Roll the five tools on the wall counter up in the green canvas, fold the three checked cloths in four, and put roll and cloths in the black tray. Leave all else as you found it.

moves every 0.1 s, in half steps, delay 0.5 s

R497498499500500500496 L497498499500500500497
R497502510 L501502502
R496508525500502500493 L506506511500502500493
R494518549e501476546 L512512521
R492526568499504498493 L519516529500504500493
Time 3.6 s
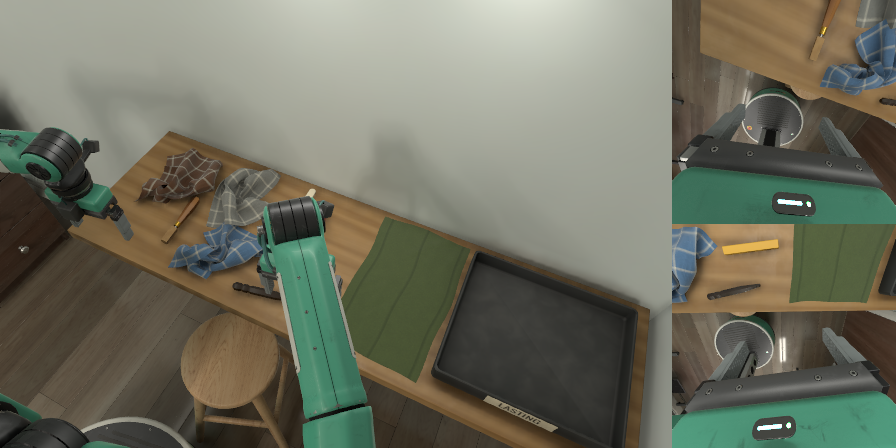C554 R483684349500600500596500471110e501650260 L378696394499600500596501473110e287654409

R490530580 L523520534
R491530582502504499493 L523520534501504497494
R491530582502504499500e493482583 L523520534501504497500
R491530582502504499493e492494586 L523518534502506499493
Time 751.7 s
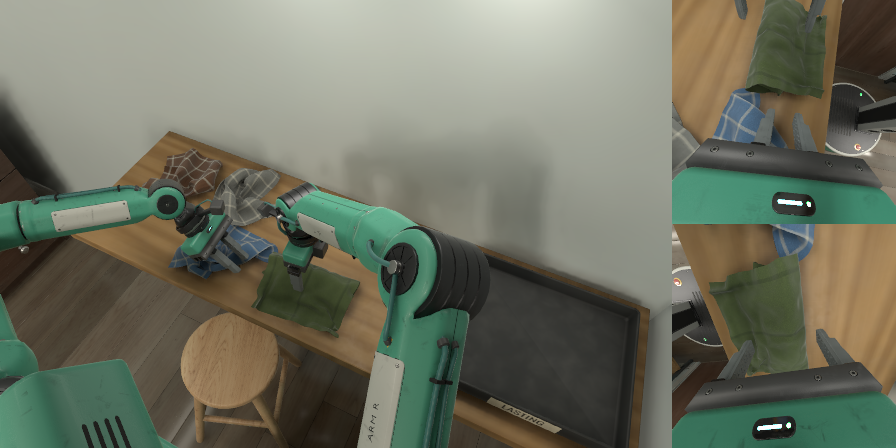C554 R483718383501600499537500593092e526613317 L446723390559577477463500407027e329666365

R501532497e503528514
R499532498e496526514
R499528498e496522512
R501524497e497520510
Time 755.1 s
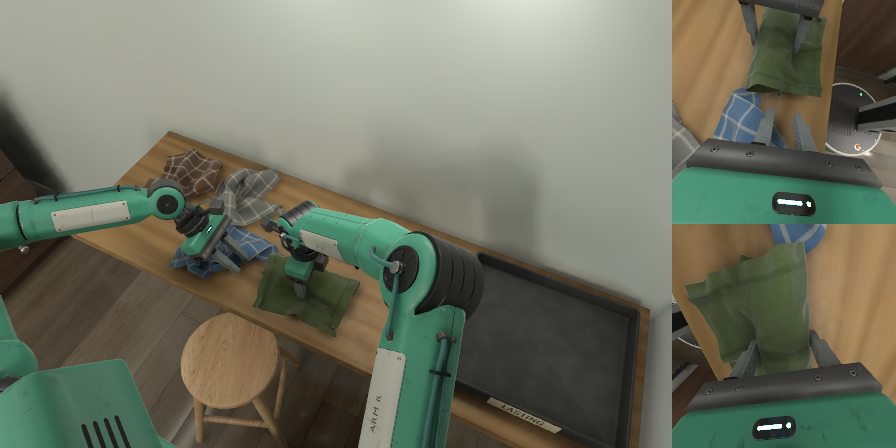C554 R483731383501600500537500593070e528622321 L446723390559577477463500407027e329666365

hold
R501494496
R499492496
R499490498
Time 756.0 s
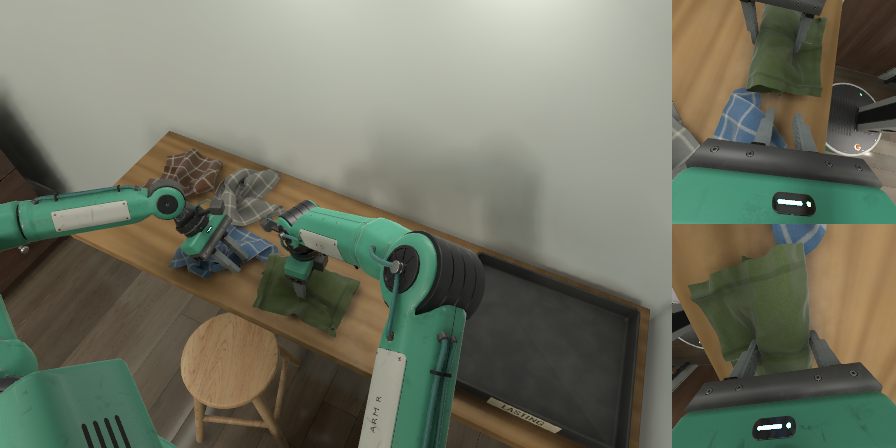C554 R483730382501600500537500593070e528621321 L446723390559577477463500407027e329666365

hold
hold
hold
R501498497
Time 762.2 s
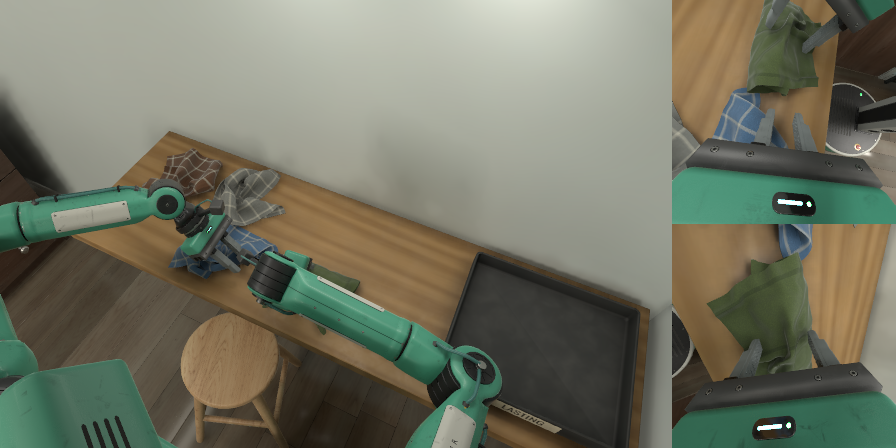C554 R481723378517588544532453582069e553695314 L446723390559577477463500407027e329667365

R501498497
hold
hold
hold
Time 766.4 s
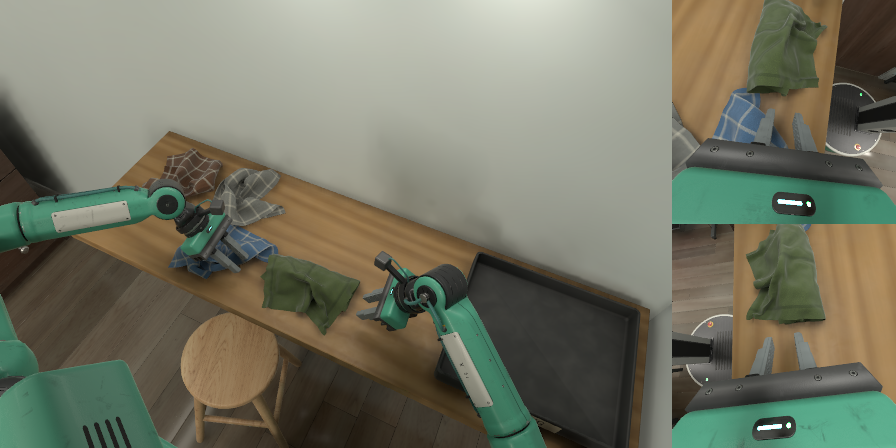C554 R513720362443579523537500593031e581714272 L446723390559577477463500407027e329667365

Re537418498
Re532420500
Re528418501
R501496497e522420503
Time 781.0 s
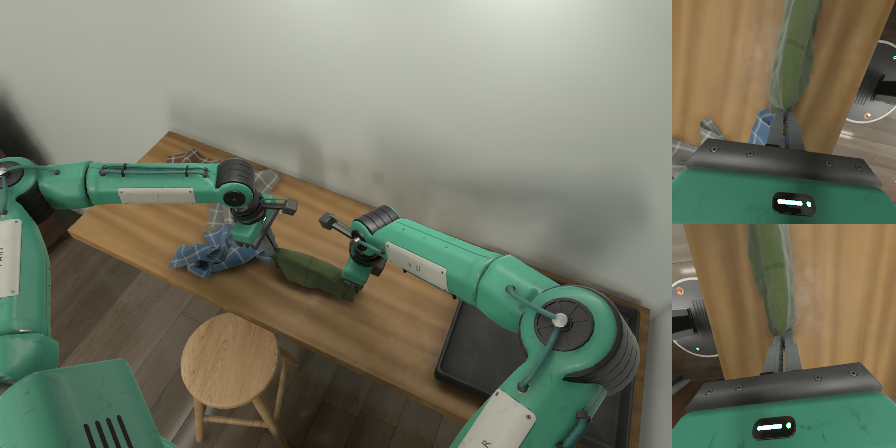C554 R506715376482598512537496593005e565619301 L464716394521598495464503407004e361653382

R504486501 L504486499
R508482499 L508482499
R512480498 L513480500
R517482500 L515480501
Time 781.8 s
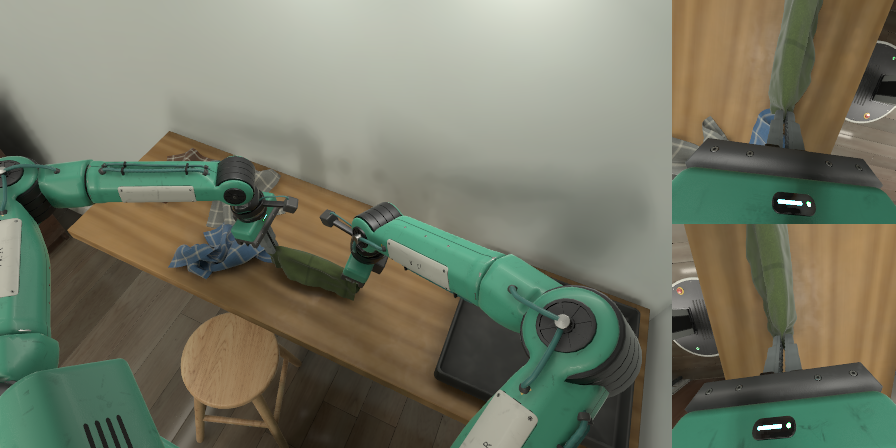C554 R507713376482598512537496593005e565618300 L465714395521598495464503407004e361653383

R543496502 L544494504502500499500
R549496502502500499500 L548496504e550492510
R552496503 L550496504504498499500
R553496505502500499500 L552496503
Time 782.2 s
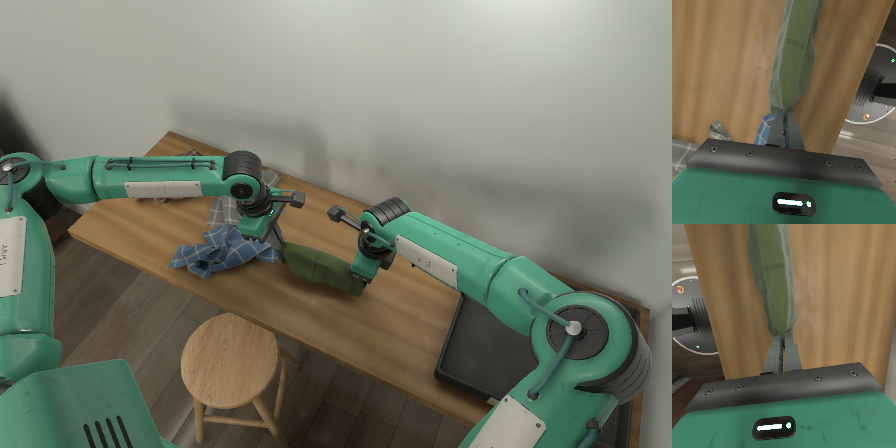C554 R512711377482598512537496593005e568619298 L469711396521598496464504407004e366651384

R553496505 L551496506
R551498506501500497500 L549498506502500499500
R549498506501502497500 L549496506
R544498506 L544496506
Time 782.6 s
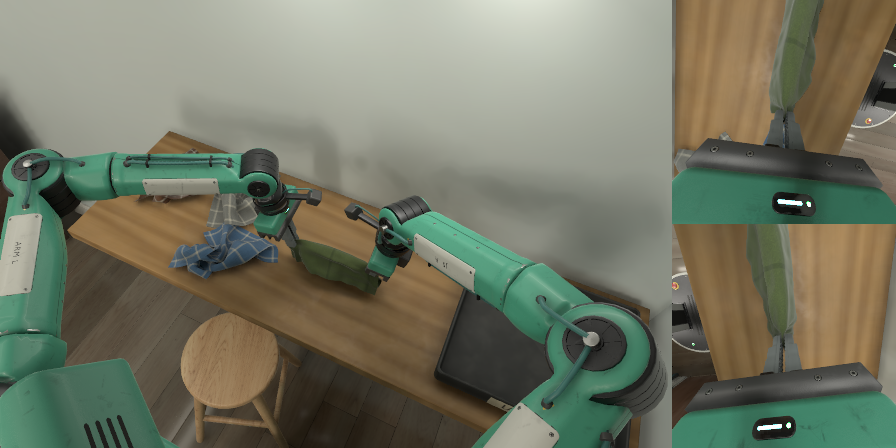C554 R521710378482598513537495593005e572621294 L478711397521598497464505407004e376650386

R542498504504500499500 L541496507504500499500
R540498505 L539498508
R538498506 L538500506
R539500508502502499500 L538500506501498497500e544498499
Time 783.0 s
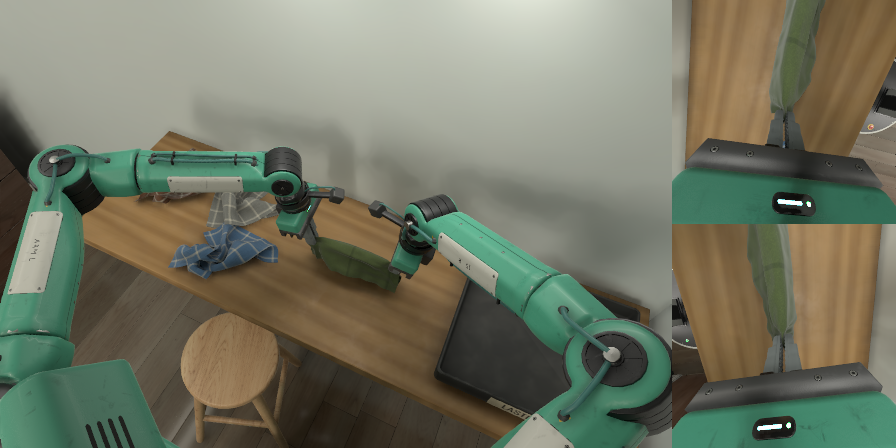C554 R530710380482598514537494593005e575622292 L488711398521598498465506407004e384650387

R539500508 L537500508e540502499
R539500508 L535498509e542504498
R534500507502500499500 L535500509502500499500
R534502507 L535502509
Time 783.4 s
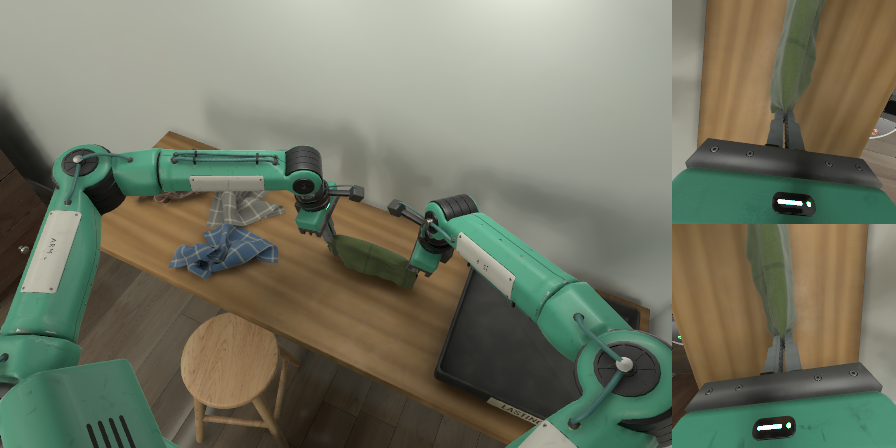C554 R541710382483597515537492592005e579625289 L498711400522598500465508407004e395651388

R534500507 L535502509504500499500
R532502508502500499500 L530502506
R525502506 L525500506
R518500504501500497500 L517498507
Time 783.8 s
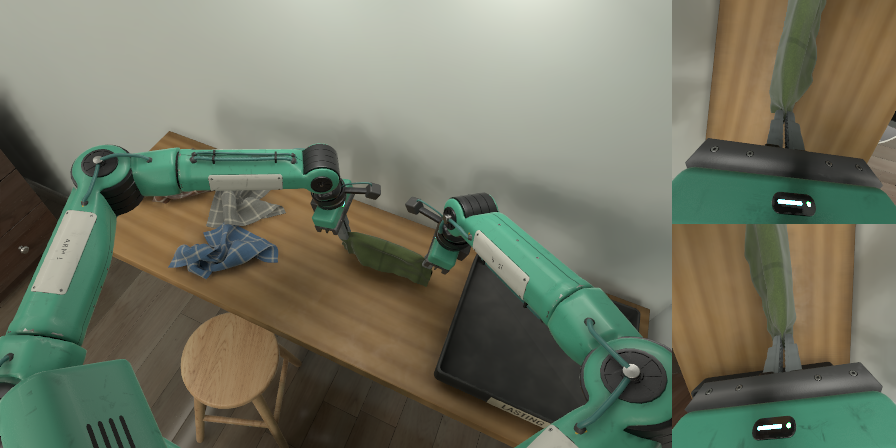C554 R548711384483597516538491592005e580627289 L505711402523597500465508407004e401651387

R511498502 L511498502
R504498501 L503498501
hold
R499496498
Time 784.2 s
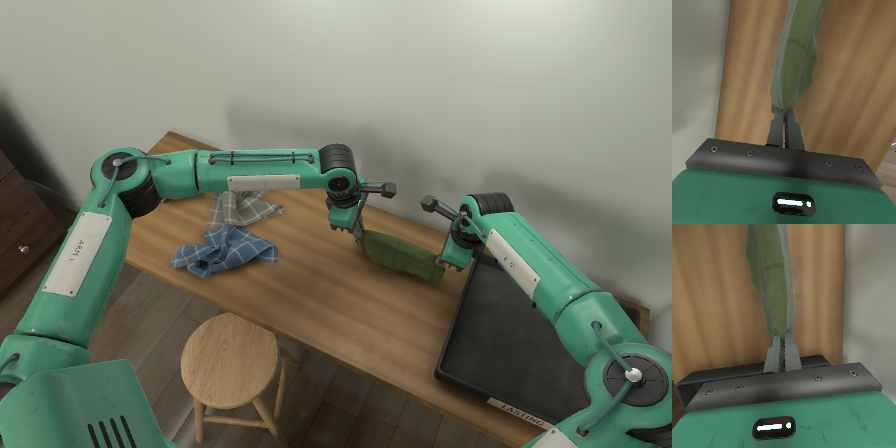C554 R555711386483597517538490592005e582630288 L513712404523597502465510407004e408652387

hold
hold
hold
R497496499
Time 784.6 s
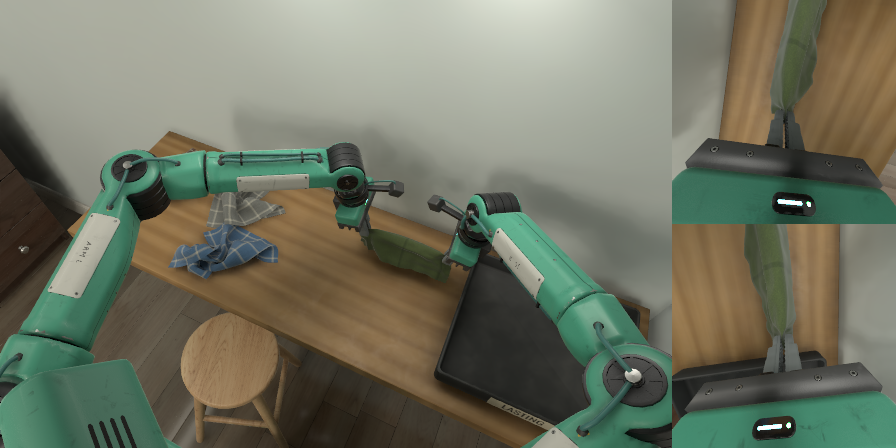C554 R558712387484597517538490592005e582631288 L516712405523597502465510407004e412652386

L496498499
hold
hold
hold
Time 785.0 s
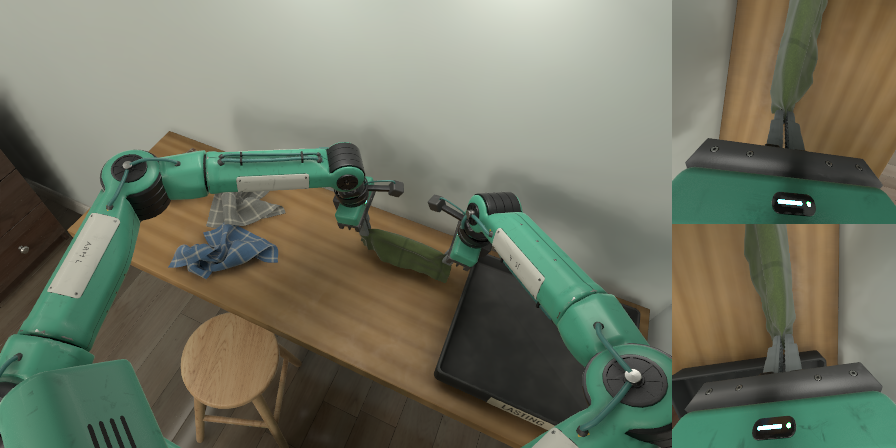C554 R558712387484597517538490592005e582631288 L516712405523597502465510407004e412652386

hold
hold
hold
hold
hold
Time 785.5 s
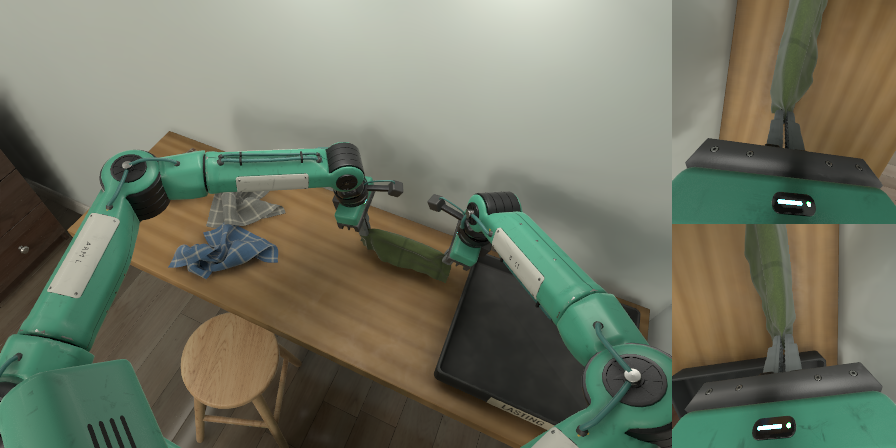C554 R558712387484597517538490592005e582630288 L516713405523597502465510407004e411652386

hold
hold
hold
hold
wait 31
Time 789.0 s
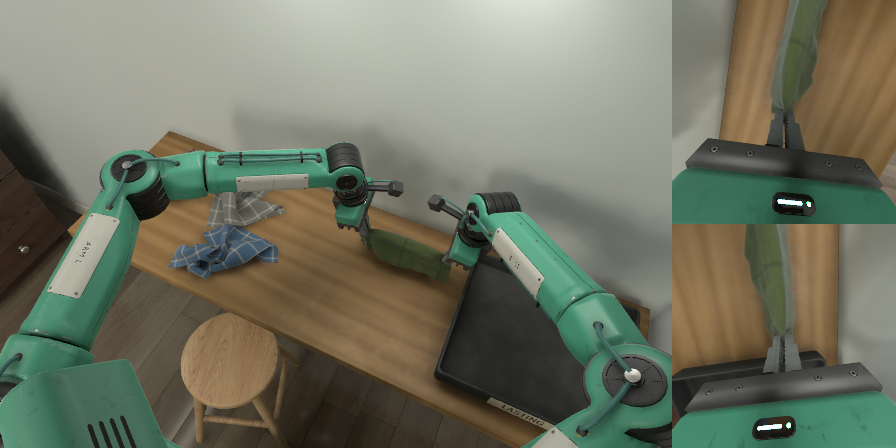C554 R558712387484597517538490592005e582630288 L516712405523597502465510407004e411652386

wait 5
R499502496502500499500 L497502497502500499500
R497508492 L497508492
R496514489504502499500 L496514489504498499500
R495516487506502498500e511514494 L495516487506498498500
R492512484e514518491 L492514484
R491510482504500499500e514518491 L491512482504500499500
R490510482506500498500 L489508481504500499500
R488508479506502498500 L488508479504498499500
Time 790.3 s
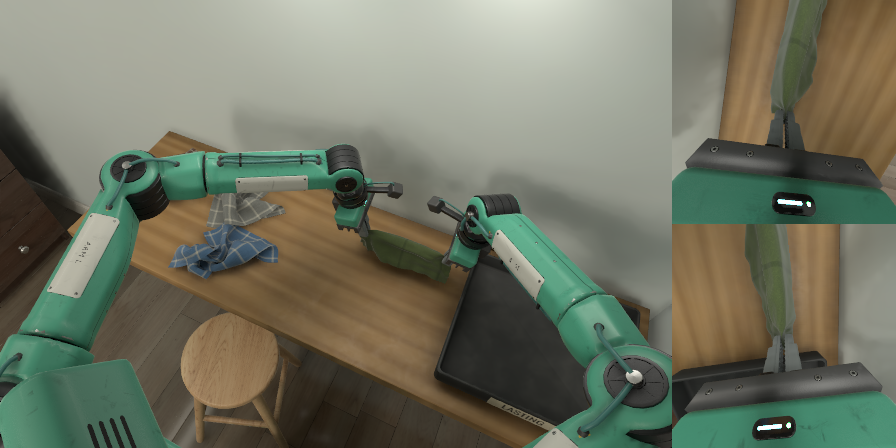C554 R558713386484597518538489592005e583631287 L516714404523597503465511407004e411653386

R488506477 L488506479503498497500
R488506477504500499500 L488506477503500497500e490498501
R488506479504500499500 L486506477504500499500e492494501
R488504477504502499500e511510488 L488504477504500499500
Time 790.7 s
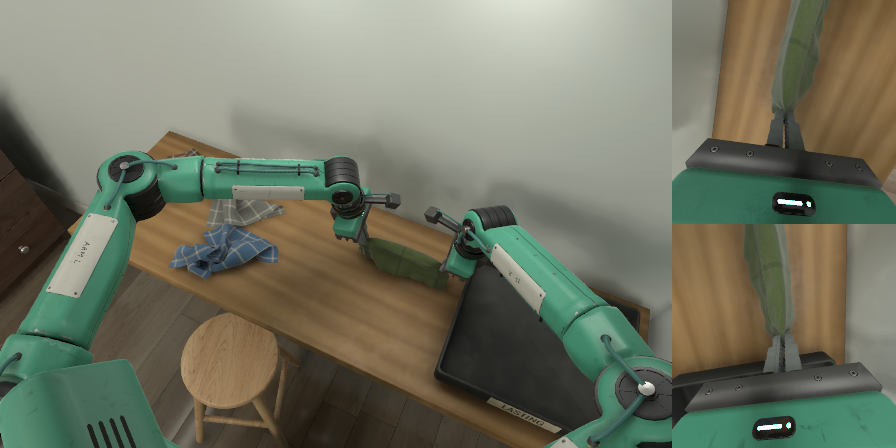C554 R557716383486597521539486591005e585633285 L515717402524597506466514407004e409653387

R488504477504502499500e514516485 L488504477504498499500
R488506477504500499500e512516487 L488506477504498499500
R490506478504500499500e509508488 L488506479504500499500
R488506479504500499500e507502489 L488506479504500499500
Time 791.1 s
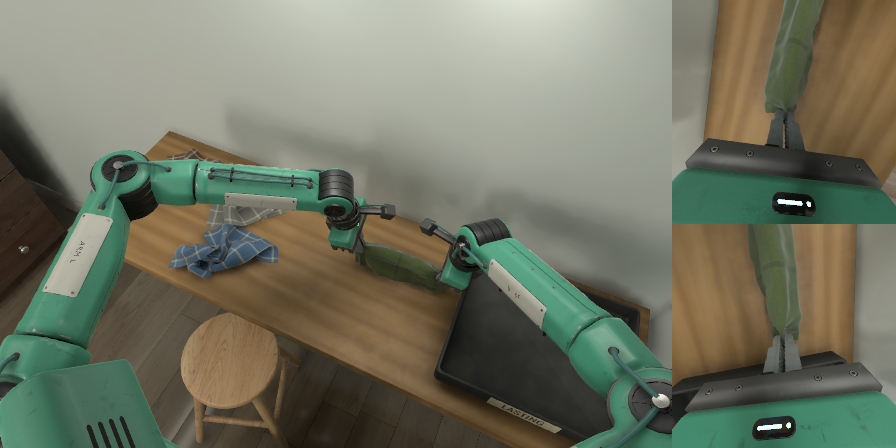C554 R555718379487596524539483590005e587632282 L513719398526596508467517407004e406653387

R489504481504502499500e504500492 L489504481504500499500
R491502482503502497500 L490502482504500499500
R493502486503500497500 L491502486
R492502490 L494502489502498499500
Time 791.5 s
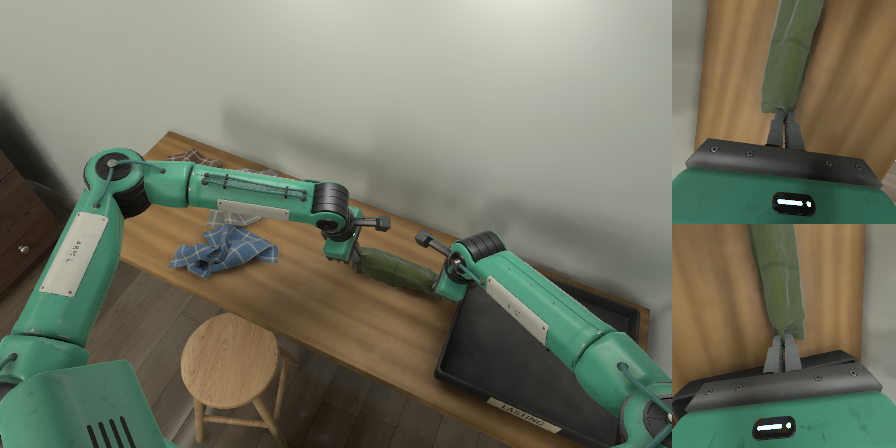C554 R553720375488596527540480590005e590633278 L511721393526596511468520407004e404652387

R496500495 L496500495
hold
hold
hold
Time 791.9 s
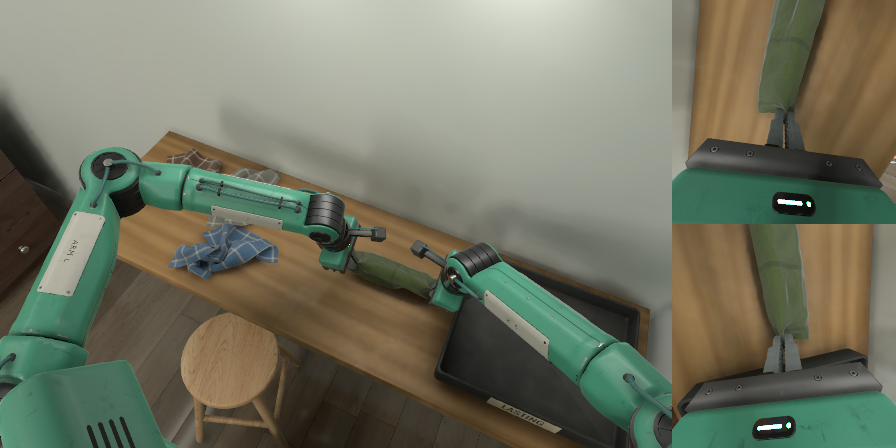C554 R551721371489595529540477589005e591632275 L509722389527595514468523408004e402652387

R496500495 L496500495502500499500
R494502489502502499500e509516495 L492502490
R492504484504502499500e513522489 L490506484502500499500
R491508482e511520490 L490508482504500499500
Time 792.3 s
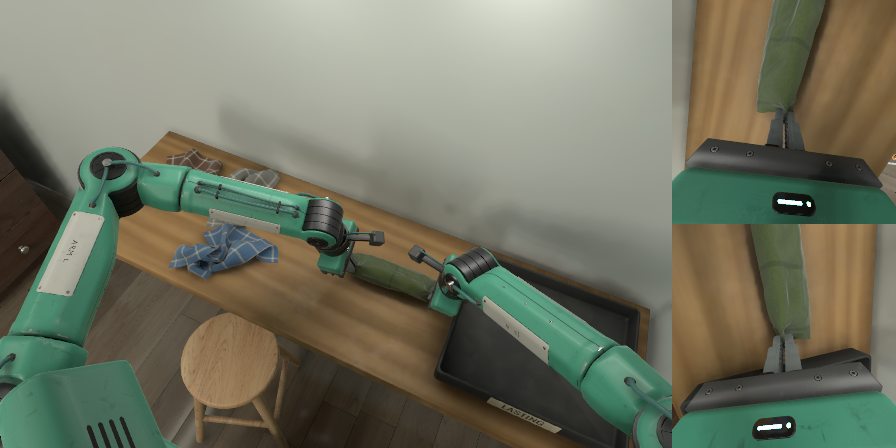C554 R551722370490595530540476589005e591632274 L508722388527595515469523408004e402652387

R489508481504500499500 L489510481
R490508482504500499500 L490508482504500499500
R490508482e506510494 L490508482
R492510484502500499500e509520495 L492508484502500499500
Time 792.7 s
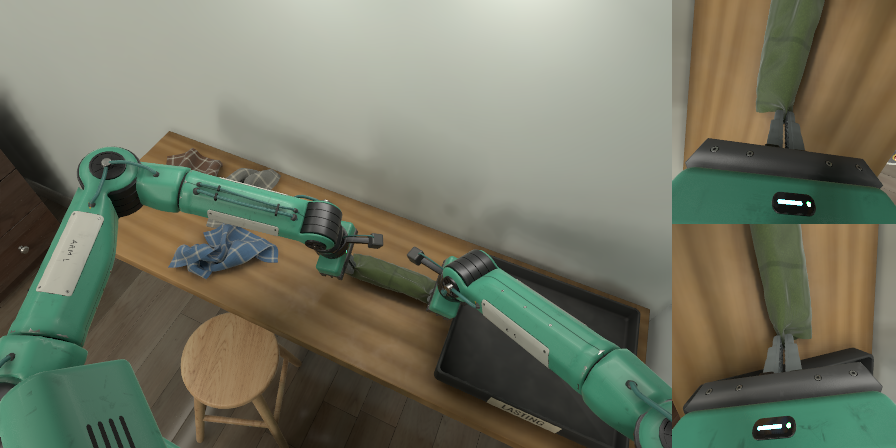C554 R550722368490594531541475588005e592634273 L507723387528595516469524408004e401652387

R492510484e509522495 L492510484502498499500
R493510486502500499500e507520495 L492510484
R493508487e505516496 L491508486502500499500
R492506490502500499500e504512499 L492506490
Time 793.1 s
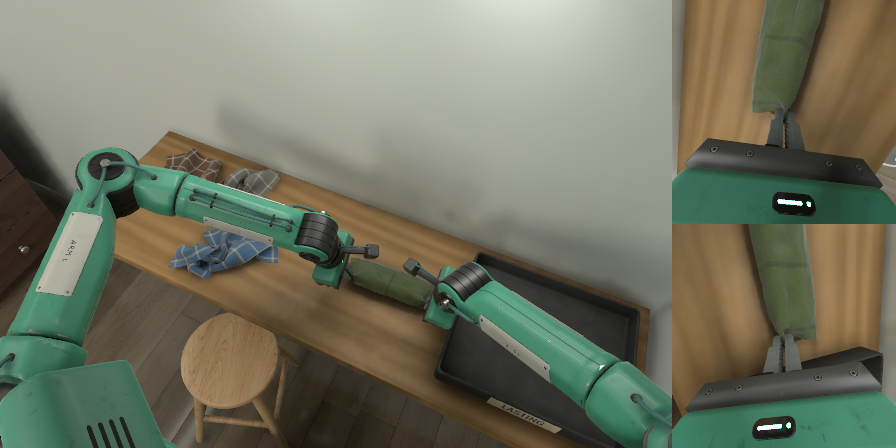C554 R548724365491594533540473587005e594635271 L506725383528594518470527409004e400652388

R493504492 L495504493
R495504493501502497500 L496504495
hold
hold
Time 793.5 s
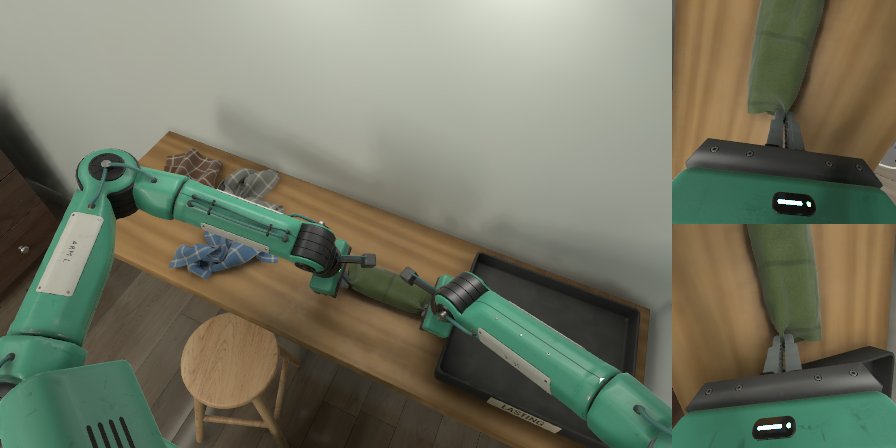C554 R547727362491594534540472587005e596639269 L504728380529594519470528409004e400653388

hold
hold
hold
R497498499500500500509 L499498496502500499496
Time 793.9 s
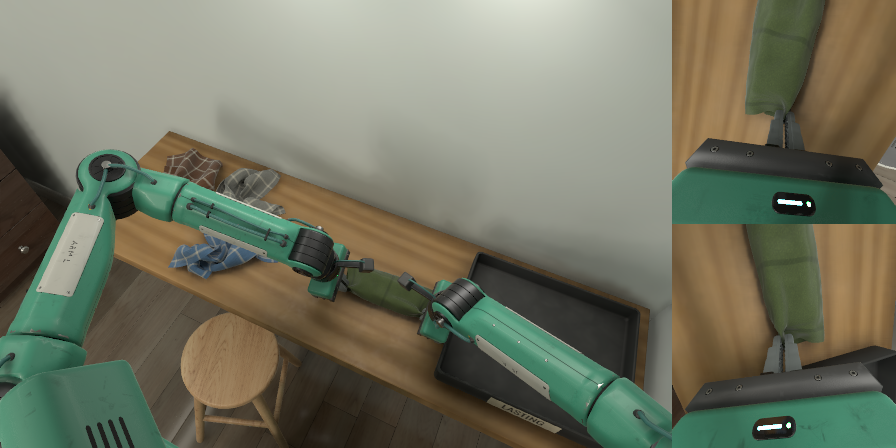C554 R546728361492593535541471587005e596640268 L504729379529594520470528409004e400654388

R497498497500500500510 L496498495501500497507
R496498495500500500505 L496498495
R495498493 L496498495500500500506
R496498495500500500506 L496500495
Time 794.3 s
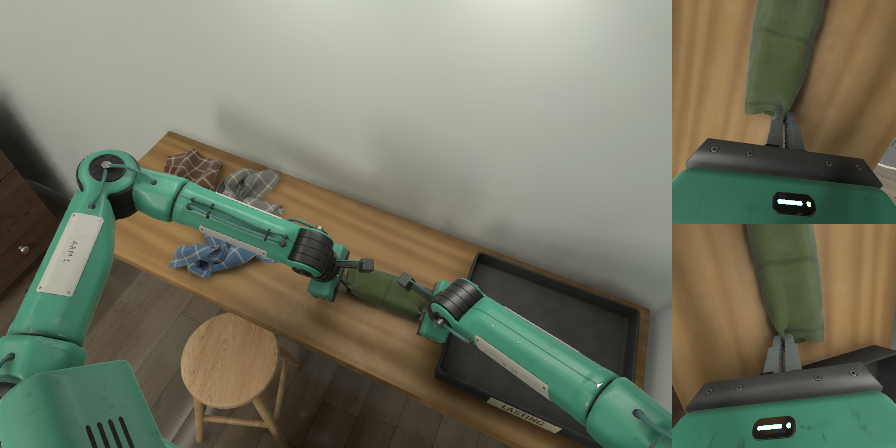C554 R546728361492593535541471587005e596640269 L504729379529594520470528409004e400654388

R498500494500500500509 L496500495
hold
R497498497 L497498497
hold
